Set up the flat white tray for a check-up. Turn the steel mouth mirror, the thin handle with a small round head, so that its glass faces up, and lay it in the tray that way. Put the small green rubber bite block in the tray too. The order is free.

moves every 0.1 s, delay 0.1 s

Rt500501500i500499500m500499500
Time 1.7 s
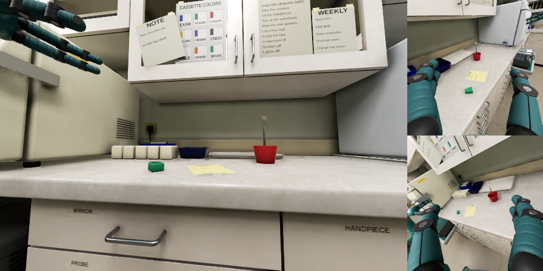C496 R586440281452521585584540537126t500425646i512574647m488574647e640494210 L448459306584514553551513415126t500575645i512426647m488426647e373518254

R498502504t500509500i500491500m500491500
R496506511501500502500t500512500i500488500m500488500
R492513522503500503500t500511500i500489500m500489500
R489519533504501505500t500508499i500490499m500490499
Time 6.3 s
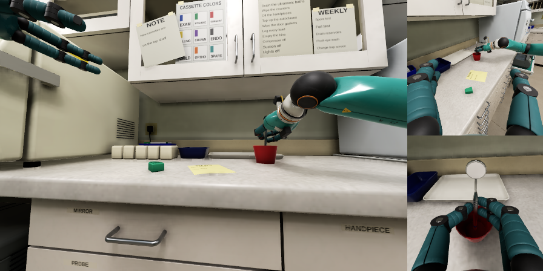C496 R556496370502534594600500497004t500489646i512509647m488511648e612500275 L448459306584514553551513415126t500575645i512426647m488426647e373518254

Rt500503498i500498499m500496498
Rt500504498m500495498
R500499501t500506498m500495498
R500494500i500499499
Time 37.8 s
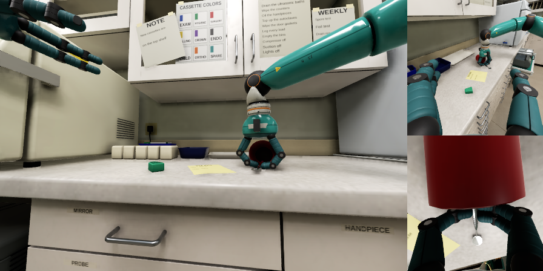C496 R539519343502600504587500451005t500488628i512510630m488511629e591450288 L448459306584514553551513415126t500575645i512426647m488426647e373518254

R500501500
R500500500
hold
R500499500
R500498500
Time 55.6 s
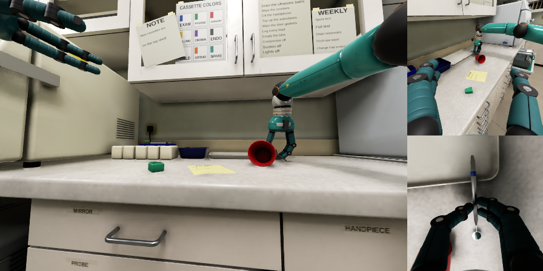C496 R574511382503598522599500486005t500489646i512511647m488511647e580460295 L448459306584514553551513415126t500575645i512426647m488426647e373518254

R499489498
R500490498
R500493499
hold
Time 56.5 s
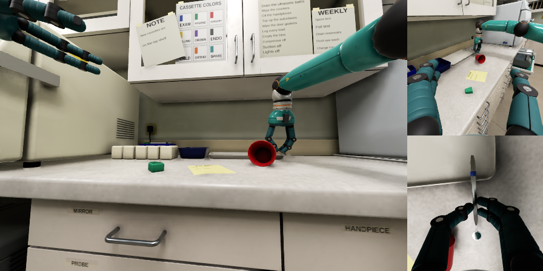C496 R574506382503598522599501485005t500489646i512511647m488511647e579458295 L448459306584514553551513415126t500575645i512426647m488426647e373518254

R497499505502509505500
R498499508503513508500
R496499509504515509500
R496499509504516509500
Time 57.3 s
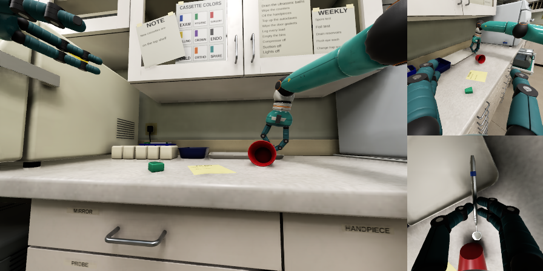C496 R570505389490594534581527448005t500489646i512511647m488511647e579460295 L448459306584514553551513415126t500575645i512426647m488426647e373518254

R497498509504515509500
R495499509504515510500
R495499510504516510500
R496499510504516510500
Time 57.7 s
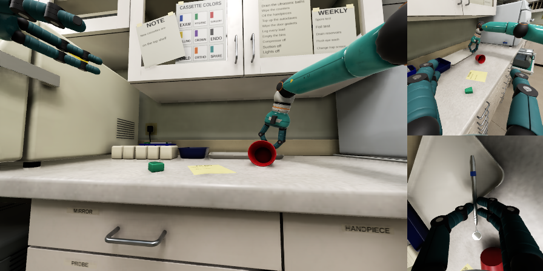C496 R568504394486590542561541433005t500489646i512511647m488511647e581460295 L448459306584514553551513415126t500575645i512426647m488426647e373518254

R495499510504516510500
R495500510504516510500e505498498
R494501510504516509500
R494500511504516509500
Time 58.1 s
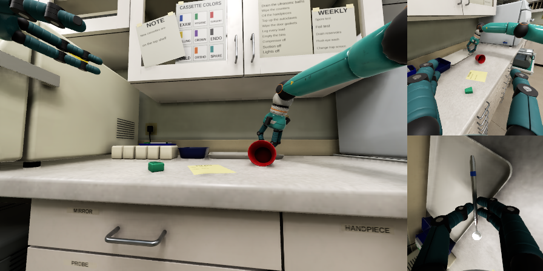C496 R566504398485585551537553423005t500489646i512511647m488511647e583460294 L448459306584514553551513415126t500575645i512426647m488426647e373518254

R494500511504516510500
R494501510504516510500
R494501510505516509500
R494500511504516509500
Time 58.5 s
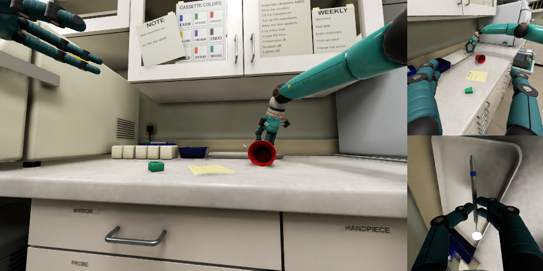C496 R563504404487578561506562422005t500489646i512511647m488511647e583460294 L448459306584514553551513415126t500575645i512426647m488426647e373518254

R494501511504514509500
R494504510504512508500
R497507507502509505500
R499509505501507503500
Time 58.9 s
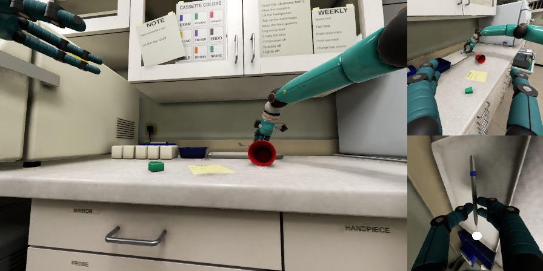C496 R561506407489575566488565425005t500489646i512511647m488511647e581462295 L448459306584514553551513415126t500575645i512426647m488426647e373518254

R500511504501504502500
R499512504501502502500
R500508503501502501500
R500505502
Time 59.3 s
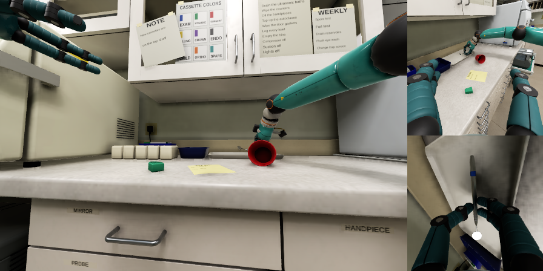C496 R561510409491573567482565426005t500489646i512511647m488511647e580464296 L448459306584514553551513415126t500575645i512426647m488426647e373518254

hold
R500501500
hold
hold
R500500500
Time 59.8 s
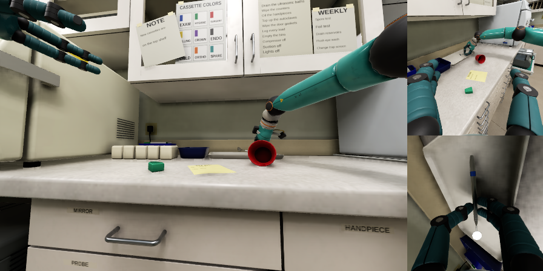C496 R561511409491573567483565426005t500489646i512511647m488511647e579465296 L448459306584514553551513415126t500575645i512426647m488426647e373518254

R500501500500500501500
R500502500
R501503500
Rt500504499m500495498
R500502500t500503499m500496498
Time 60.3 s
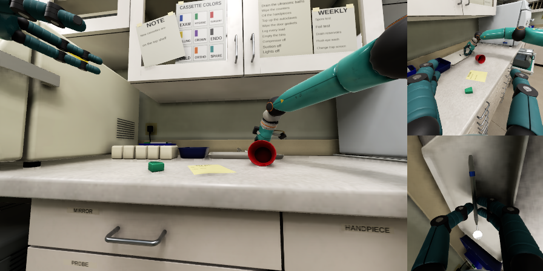C496 R561511409491573567482565426005t500489646i512510647m488511647e580465296 L448459306584514553551513415126t500575645i512426647m488426647e373518254

Rt500501500i500499500m500499500
Rt500499500i500501500m500501500
Rt500498499i500503500m500503500
Rt500497499i500505500m500504500
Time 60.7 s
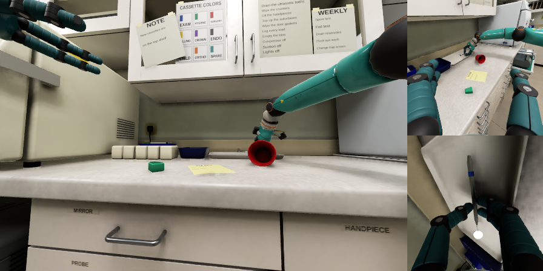C496 R561511409491573567482565426007t500487646i512510647m488512647e579465296 L448459306584514553551513415126t500575645i512426647m488426647e373518254

Rt500496499i500507500m500505500
Ri500508500m500503500
Rt500498500
R500502500i500507501
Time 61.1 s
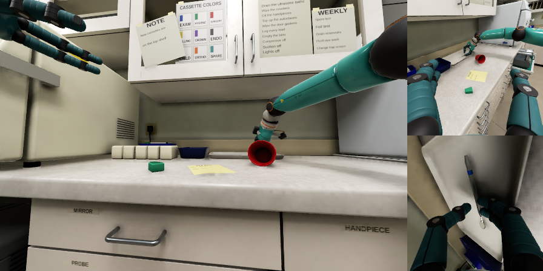C496 R561511409491573567482565426014t500483645i512513646m488516647e579465296 L448459306584514553551513415126t500575645i512426647m488426647e373518254

R500499499i500507501
R500495498
R500486496i500505501
R499478492i500499500
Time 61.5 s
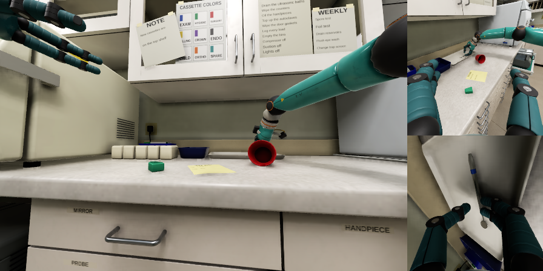C496 R561510408491574567482565426018t500483645i512519647m488516647e581463295 L448459306584514553551513415126t500575645i512426647m488426647e373518254

R498475485i500497500
R497476480
R498481481i500497500
R498488486
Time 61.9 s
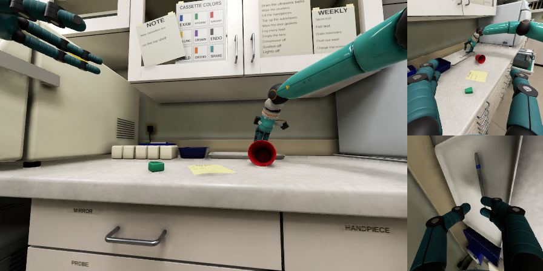C496 R560498401491573568482566427017t500483645i512517647m488516647e589453290 L448459306584514553551513415126t500575645i512426647m488426647e373518254

R499495493i500499500
hold
hold
hold
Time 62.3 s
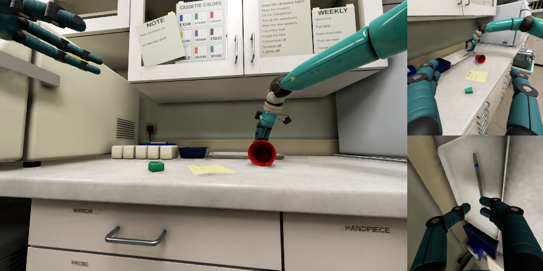C496 R560497399491573567482565427016t500483645i512516647m488516647e591452289 L448459306584514553551513415126t500575645i512426647m488426647e373518254

R500498497500499498500t500492500i500508500m500508499
R500497493500497495500t500483500i500517500m500516499
R500494489500493491500t500476500i500524500m500523500
R500493485501490488500t500473500i500527500m500527500
R500492482501489486500t500473500i500528500m500528500
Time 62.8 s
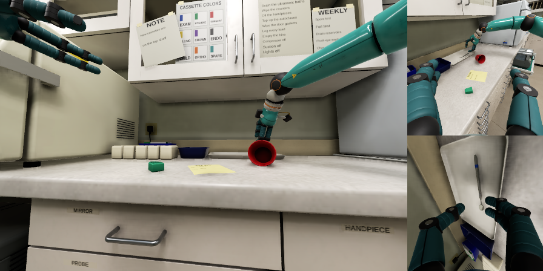C496 R560495396493574567494567426053t500464646i512534647m488534647e594448286 L448459306584514553551513415126t500575645i512426647m488426647e373518254

R500492481501488485500t500480500i500523500m500523500
R500492481501488485500t500486499i500514499e508484488
R500492481500488485500
R500491481501488485500
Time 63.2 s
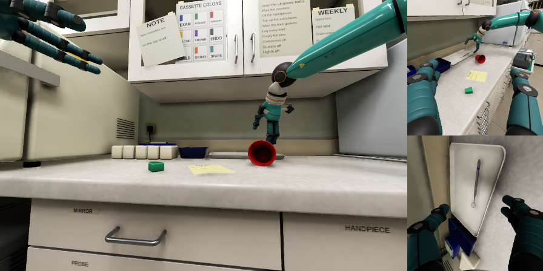C496 R560491387497573568522567429103t500440646i512559647m488560647e597442281 L448459306584514553551513415126t500575645i512426647m488426647e373518254

R500492481501488485500t500499500
R500492481501488485500
R500492481501489485500
R498493481501489484500
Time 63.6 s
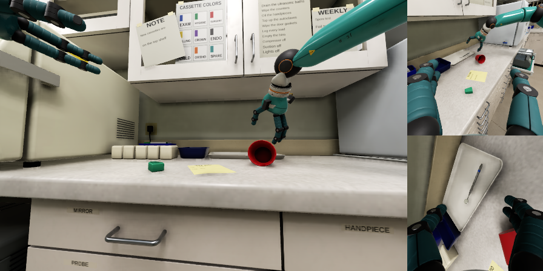C496 R560487379501572569549560437106t500438645i512561647m488560647e601437276 L448459306584514553551513415126t500575645i512426647m488426647e373518254

R496496481501490484500
R493500481502492484500
R490504481504493483500
R487507481505494482500e492489498
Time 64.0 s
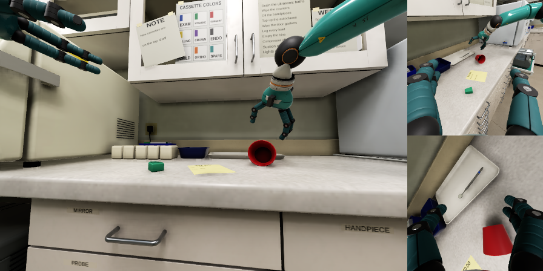C496 R558486371509569572571547447106t500438645i512561647m488560647e602433273 L448459306584514553551513415126t500575645i512426647m488426647e373518254

R485508481505495482500e488489501
R485508481505495482500e487491503
R486509481505495482500e487494505
R486509481505495482500e489502509
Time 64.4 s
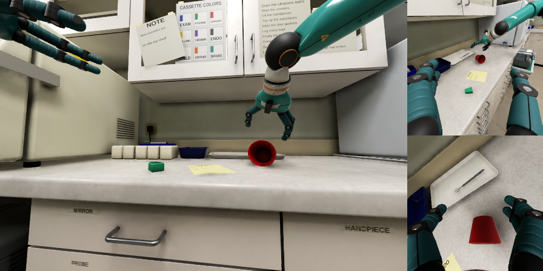C496 R551490361521557580587527458106t500438645i512561647m488560647e596430274 L448459306584514553551513415126t500575645i512426647m488426647e373518254

R486509481505495483500e489505511
R486509482505495483500
R487508484505495484500
R491507487503496488500
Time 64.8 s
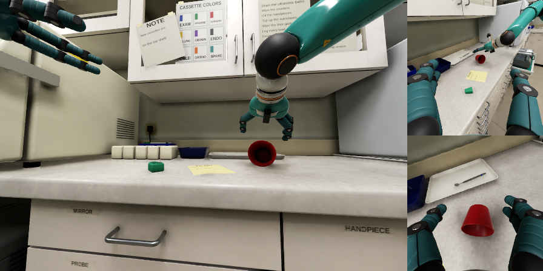C496 R546493354527546585594509466106t500438645i512561647m488560647e590431278 L448459306584514553551513415126t500575645i512426647m488426647e373518254

R494504492502498493500
R497502496501499496500
hold
hold
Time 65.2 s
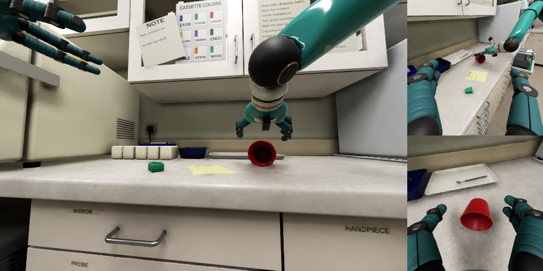C496 R544494351528540587595500469106t500438645i512561647m488560647e588430279 L448459306584514553551513415126t500575645i512426647m488426647e373518254

hold
R501504501501500500500t500502500i500499500
R501509502502501500500t500506501i500496501m500498500
R501516503503501499500t500504500i500496500
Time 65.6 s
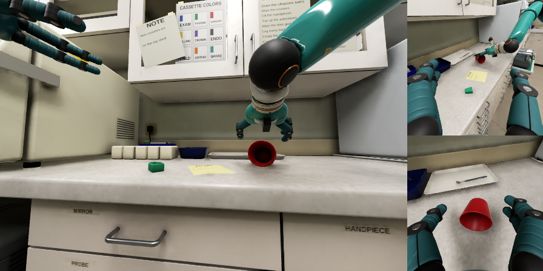C496 R544496352529539587595501469103t500440645i512560647m488560647e587432281 L448459306584514553551513415126t500575645i512426647m488426647e373518254

R501519503503501498500t500502501i500498501m500499500
R501520503503501498500t500504500i500497500m500497500e491512511
R501519503504500499500t500502500i500496500m500496500e491511510
R501516503i500497499
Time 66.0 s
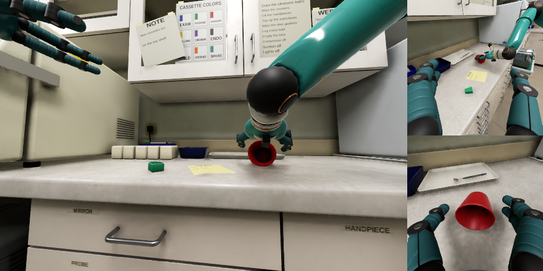C496 R545504353530534589595500468095t500444646i512556647m488557647e583437285 L448459306584514553551513415126t500575645i512426647m488426647e373518254

R501513502502501500500t500502500i500497500m500496500
R501509501t500499500i500499500m500499500
R500505501501500499500t500504500i500496500m500497500
Rt500499500i500499500m500500499
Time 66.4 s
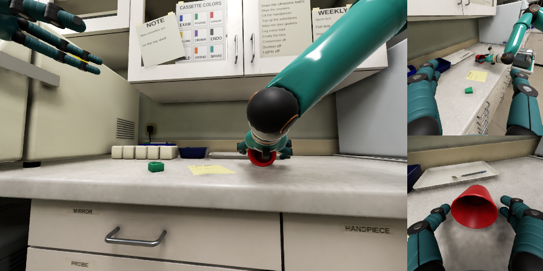C496 R545509354531532590594500467092t500445646i512553647m488554647e582440288 L448459306584514553551513415126t500575645i512426647m488426647e373518254

R500501500t500503500i500497500m500497500
Rt500500499i500501500m500499500
Rt500504500i500495500m500495500
Rt500504500
Rt500504500i500495500m500495500
Rt500503500i500495500m500495500
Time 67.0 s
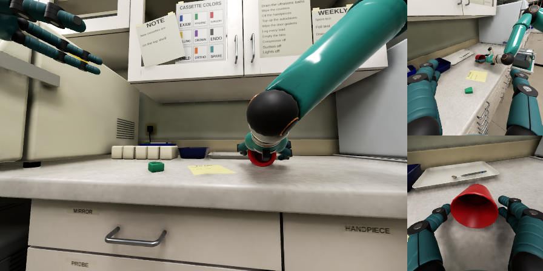C496 R545509354531532590594500467082t500449646i512548647m488549647e582441288 L448459306584514553551513415126t500575645i512426647m488426647e373518254

Rt500502500i500495500m500495500
Rt500502500i500495500m500495500
Rt500503500i500495500m500495500
Rt500504500i500495500m500495500
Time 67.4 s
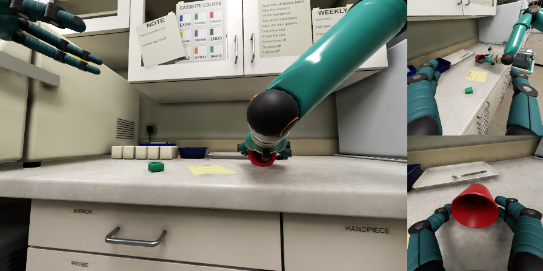C496 R545509354531532590594500467074t500452646i512542647m488544647e582441288 L448459306584514553551513415126t500575645i512426647m488426647e373518254

Rt500504500i500495500m500495500
Rt500499500i500499500m500499500
Rt500503500i500497500m500497500
Rt500506500i500496500m500496500
R500499500499500501500
R500498501t500506500i500495500m500495500
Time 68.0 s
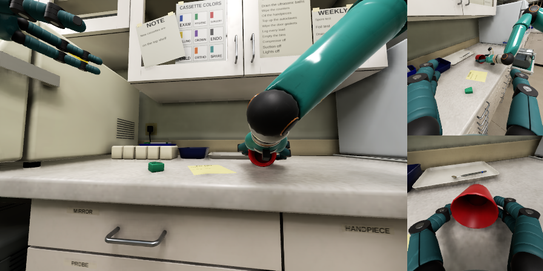C496 R545509354531532589594500467070t500454645i512540647m488541647e582440287 L448459306584514553551513415126t500575645i512426647m488426647e373518254

R500495501497501502500
R500492502495501503500
R500491502493501504500i500495499
R501490502493501505500
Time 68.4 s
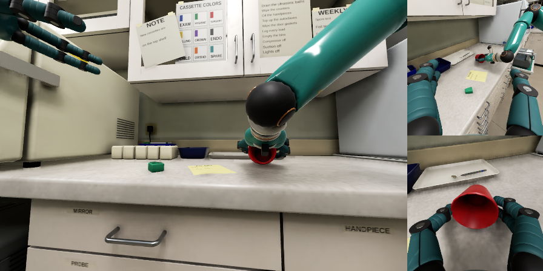C496 R545506354531538587594502466069t500454645i512540647m488541647e585438285 L448459306584514553551513415126t500575645i512426647m488426647e373518254

R500491502494501504500
R500494501496501503500
R499496501
hold
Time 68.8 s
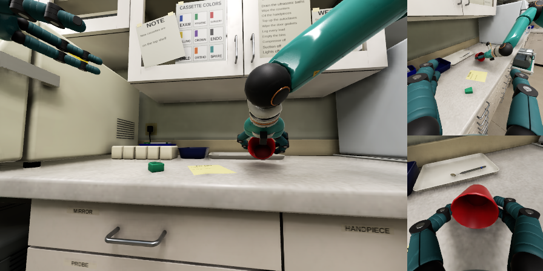C496 R545503355530546583593504464069t500454645i512540647m488541647e587436283 L448459306584514553551513415126t500575645i512426647m488426647e373518254

hold
hold
R501500500497500502500
R502500502494501504500
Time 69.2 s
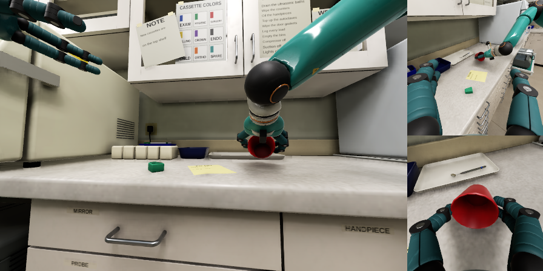C496 R545503355529548583593504464069t500454645i512540647m488541647e587435283 L448459306584514553551513415126t500575645i512426647m488426647e373518254

R504499503491502506500
R504499504488503508500
R505498505486503510500e508496493
R505498506485503511500
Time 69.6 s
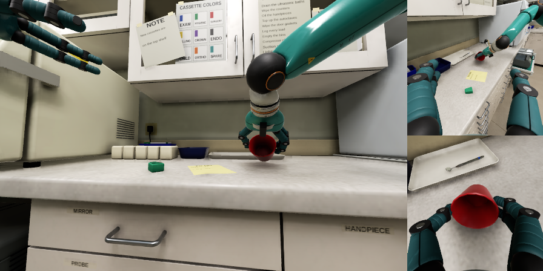C496 R547503357526564572591508459069t500454645i512540647m488541647e591434280 L448459306584514553551513415126t500575645i512426647m488426647e373518254

R506498506484503511500
R506498506484503511500
R505498506485502511500
R505499506485502510500
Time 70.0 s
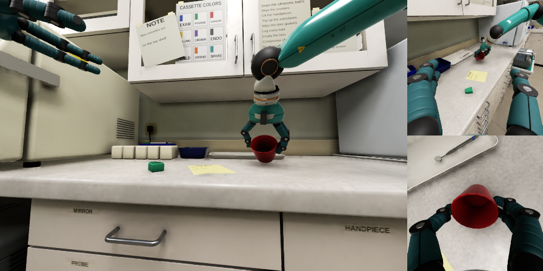C496 R549503359517583553587513453069t500454645i512540647m488541647e594436279 L448459306584514553551513415126t500575645i512426647m488426647e373518254

R506499506485503510500
R506499506485503511500
R506499506485503511500
R506499506484503510500
